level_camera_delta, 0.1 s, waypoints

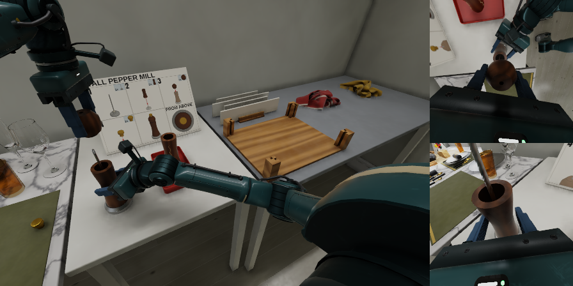R -303 415 362, -88 44 20, 22 0 98, 58. L -287 220 363, 0 100 -1, 13 -1 -99, 57. Base. Camera 511, 0 60 80, 100 0 0

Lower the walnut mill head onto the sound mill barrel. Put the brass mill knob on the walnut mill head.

R500500500500501500500 L498504500500500500490 B500500500
